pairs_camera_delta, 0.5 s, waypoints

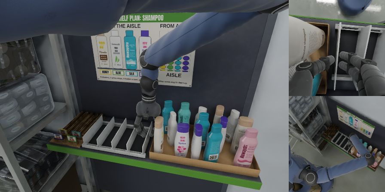R 17 177 844, -1 89 45, -97 -11 20, 12, tips 0 -18 176, 15 16 178, -15 16 178. Base. Camera 605, -2 -89 -45

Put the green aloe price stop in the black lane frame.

position x=-87 y=-23 z=-11 rotation rx=-0.6 ry=-18.2 rz=-9.6 grip=+1 thumb thumb_x=+0 thumb_y=+0 thumb_z=+0 index index_x=+0 index_y=-1 index_z=+0 middle middle_x=+0 middle_y=+0 middle_z=+0 | base forward=+0 left=+0 turn_left=+0.0
